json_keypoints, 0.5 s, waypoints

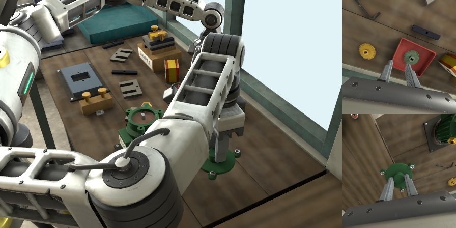R 461 -107 202, 0 0 -100, -17 99 0, 29. L 546 333 86, 0 0 -100, -45 89 0, 34. Base. Camera 326 -605 679, 8 79 -60, 99 -12 -3
{"right": {"points": [460.7, -107.4, 321.9, 465.3, -131.5, 201.9, 457.0, -83.2, 201.9]}, "left": {"points": [545.1, 333.2, 206.2, 533.5, 357.3, 86.2, 557.5, 309.4, 86.2]}, "base": [0.0, 0.0, 0.000]}

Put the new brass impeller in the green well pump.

{"right": {"points": [460.8, -107.4, 322.8, 462.9, -117.2, 202.8, 459.5, -97.5, 202.9]}, "left": {"points": [603.5, 238.6, 202.8, 583.5, 257.3, 82.9, 622.4, 220.5, 82.7]}}
